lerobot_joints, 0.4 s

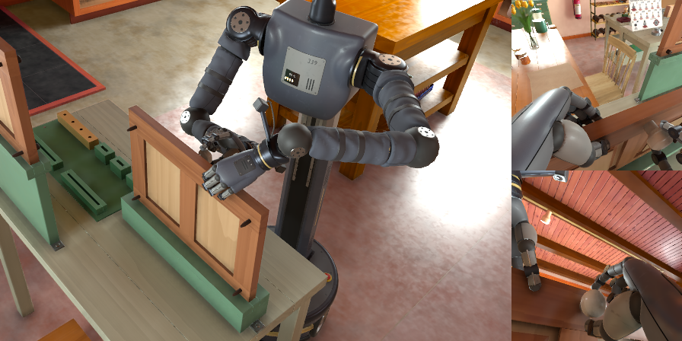R joints 36 11 -68 102 -87 -89 92, 554 -40 367, 97 -24 -2, -4 -26 96, 26, tips 8 19 125, 21 74 126, 6 45 69, -10 42 62, -22 41 56. L joints 92 36 -82 84 101 -51 37, 618 33 381, -21 -54 -82, -93 36 0, 19, tips 15 -30 124, 21 -64 125, 4 -63 125, -12 -63 121, -28 -61 110. Torso joints 836. Base. Camera 1399 509 1194, -69 -33 -65, -51 86 10
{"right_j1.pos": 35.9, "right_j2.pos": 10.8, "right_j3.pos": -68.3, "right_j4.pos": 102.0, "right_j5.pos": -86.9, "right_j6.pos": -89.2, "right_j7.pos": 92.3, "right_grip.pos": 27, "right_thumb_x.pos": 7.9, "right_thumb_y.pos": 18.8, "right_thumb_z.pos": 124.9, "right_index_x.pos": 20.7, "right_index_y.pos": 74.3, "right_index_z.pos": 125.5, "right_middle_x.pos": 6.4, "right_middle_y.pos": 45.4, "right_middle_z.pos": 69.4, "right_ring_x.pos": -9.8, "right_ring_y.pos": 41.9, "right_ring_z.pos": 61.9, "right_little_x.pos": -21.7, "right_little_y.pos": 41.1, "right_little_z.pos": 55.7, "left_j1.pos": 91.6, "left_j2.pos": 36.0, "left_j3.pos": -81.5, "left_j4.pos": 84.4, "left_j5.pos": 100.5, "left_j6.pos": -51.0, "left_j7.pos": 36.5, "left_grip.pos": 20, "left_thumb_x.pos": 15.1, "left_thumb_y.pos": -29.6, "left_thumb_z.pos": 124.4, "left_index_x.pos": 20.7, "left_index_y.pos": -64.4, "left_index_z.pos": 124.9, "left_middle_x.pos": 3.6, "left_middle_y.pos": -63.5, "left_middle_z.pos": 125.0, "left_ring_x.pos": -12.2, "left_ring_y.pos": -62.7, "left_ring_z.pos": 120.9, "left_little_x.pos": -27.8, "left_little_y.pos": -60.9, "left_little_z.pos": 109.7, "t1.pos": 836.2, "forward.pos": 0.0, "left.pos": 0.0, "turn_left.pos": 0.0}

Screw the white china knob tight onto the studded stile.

{"right_j1.pos": 35.9, "right_j2.pos": 10.8, "right_j3.pos": -68.3, "right_j4.pos": 102.1, "right_j5.pos": -87.0, "right_j6.pos": -89.3, "right_j7.pos": 92.3, "right_grip.pos": 28, "right_thumb_x.pos": 14.9, "right_thumb_y.pos": 17.8, "right_thumb_z.pos": 124.9, "right_index_x.pos": 15.7, "right_index_y.pos": 75.3, "right_index_z.pos": 125.5, "right_middle_x.pos": 6.4, "right_middle_y.pos": 43.4, "right_middle_z.pos": 74.5, "right_ring_x.pos": -9.8, "right_ring_y.pos": 39.9, "right_ring_z.pos": 65.8, "right_little_x.pos": -21.7, "right_little_y.pos": 41.1, "right_little_z.pos": 57.7, "left_j1.pos": 91.7, "left_j2.pos": 36.0, "left_j3.pos": -81.6, "left_j4.pos": 84.5, "left_j5.pos": 100.5, "left_j6.pos": -51.0, "left_j7.pos": 36.6, "left_grip.pos": 5, "left_thumb_x.pos": 18.4, "left_thumb_y.pos": -50.5, "left_thumb_z.pos": 117.4, "left_index_x.pos": 20.2, "left_index_y.pos": -51.3, "left_index_z.pos": 120.8, "left_middle_x.pos": 4.1, "left_middle_y.pos": -57.3, "left_middle_z.pos": 122.1, "left_ring_x.pos": -12.1, "left_ring_y.pos": -61.7, "left_ring_z.pos": 120.6, "left_little_x.pos": -27.7, "left_little_y.pos": -60.8, "left_little_z.pos": 109.7, "t1.pos": 836.2, "forward.pos": 0.0, "left.pos": 0.0, "turn_left.pos": 0.0}
